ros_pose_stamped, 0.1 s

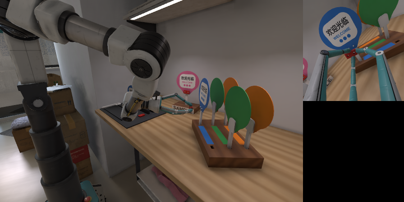R 559 -417 954, 70 -70 -15, -42 -24 -87, 20, tips 0 -17 199, 13 8 199, -16 8 199. Base. Camera 5 -786 1209, 61 73 -31, 76 -65 -4
pose: {position: {x: 0.5585, y: -0.4175, z: 0.9537}, orientation: {x: -0.452, y: 0.609, z: -0.644, w: 0.098}}
gripper: {position: 0.0204}
thumb: {thumb_x: 0.0000, thumb_y: -0.0172, thumb_z: 0.1988}
index: {index_x: 0.0132, index_y: 0.0075, index_z: 0.1986}
middle: {middle_x: -0.0155, middle_y: 0.0078, middle_z: 0.1994}
base: {forward: 0.0000, left: 0.0000, turn_left: 0.000}

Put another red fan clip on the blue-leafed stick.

pose: {position: {x: 0.5696, y: -0.4344, z: 0.9564}, orientation: {x: -0.452, y: 0.583, z: -0.668, w: 0.101}}
gripper: {position: 0.0051}
thumb: {thumb_x: -0.0010, thumb_y: -0.0047, thumb_z: 0.1952}
index: {index_x: 0.0042, index_y: 0.0017, index_z: 0.1956}
middle: {middle_x: 0.0000, middle_y: -0.0047, middle_z: 0.1929}
